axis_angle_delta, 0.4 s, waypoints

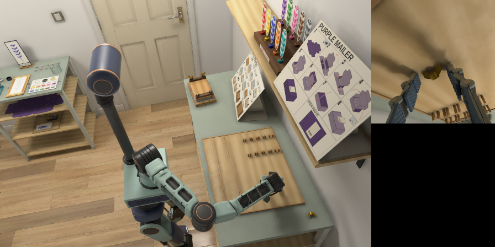R 602 -54 31, 16 47 -87, -94 33 0, 54. Base. Camera 220 -791 1399, 1 68 -73, 98 -14 -12

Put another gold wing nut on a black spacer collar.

position: 0.1 -0.2 0.7; rotation: 0.63 -0.11 0.77 23.3
base: 0.0 0.0 0.0
